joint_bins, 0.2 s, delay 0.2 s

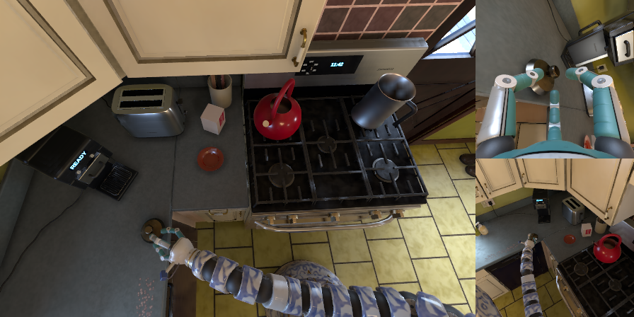R joints -47 19 -20 11 -40 -11 77, 428 781 977, 39 88 -26, 84 -23 49, 41, tips 0 -29 147, 25 14 147, -25 14 147. Torso joints 478. Camera 412 494 1775, 38 0 -92, 0 -100 1

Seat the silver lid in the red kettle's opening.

125 130 132 126 130 130 134 75 128 128 128 128 128 128 128 128 128 128
